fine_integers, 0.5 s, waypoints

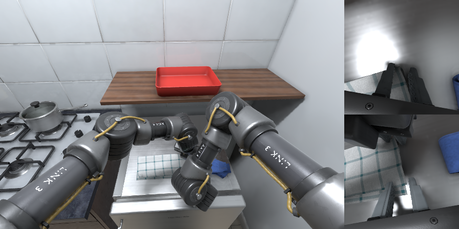R 482 -112 866, 70 3 -71, -2 -100 -5, 26. L 591 -117 865, 33 -13 -93, -49 -87 -5, 25. Base. Head -4 39. Camera 136 -6 1504, 78 -5 -63, -7 -100 0
48171,-11215,86640,-28696,584,-11689,2560,59143,-11658,86546,29491,-7789,5557,2545,0,0,0,-703,6791

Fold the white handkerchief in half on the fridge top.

48181,-11115,86222,-28755,673,-11707,1952,59251,-11564,86043,29465,-7758,5676,1951,0,0,4,-705,6792
